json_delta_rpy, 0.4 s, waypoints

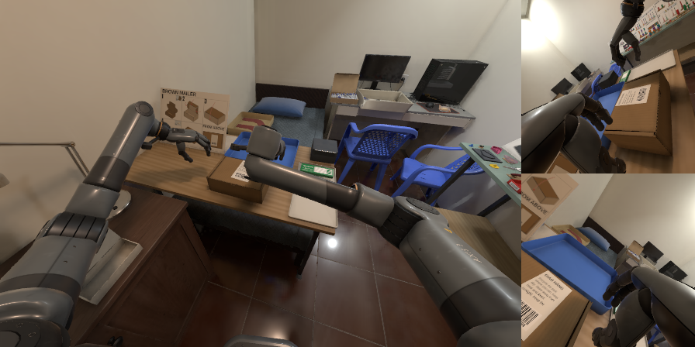R 640 16 158, 19 -4 -98, 96 -22 19, 44, tips 17 17 123, 26 77 125, 6 77 125, -15 77 121. L 670 301 147, 12 -21 -97, -44 87 -25, 56, tips 17 -11 123, 27 -83 125, 6 -83 125, -16 -84 121. Base. Head 5 42. Camera 134 8 555, 74 7 -67, 9 -100 0

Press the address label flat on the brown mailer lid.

{"right": {"position": {"x": 42.8, "y": 72.7, "z": -24.0}, "rotation": {"roll": 3.3, "pitch": 13.9, "yaw": 0.3}, "thumb": {"thumb_x": -0.1, "thumb_y": 0.2, "thumb_z": -0.5}, "index": {"index_x": 0.5, "index_y": -0.2, "index_z": 0.0}, "middle": {"middle_x": 0.0, "middle_y": 0.8, "middle_z": 0.5}, "ring": {"ring_x": 0.3, "ring_y": -0.9, "ring_z": -0.4}}, "left": {"position": {"x": -4.8, "y": -56.7, "z": -39.1}, "rotation": {"roll": 6.6, "pitch": 4.1, "yaw": -7.9}, "thumb": {"thumb_x": 0.1, "thumb_y": 0.5, "thumb_z": 0.0}, "index": {"index_x": -0.2, "index_y": -0.2, "index_z": 0.0}, "ring": {"ring_x": -0.2, "ring_y": 0.2, "ring_z": 0.0}}, "base": {"forward": -0.3, "left": 0.0, "turn_left": 0.0}}
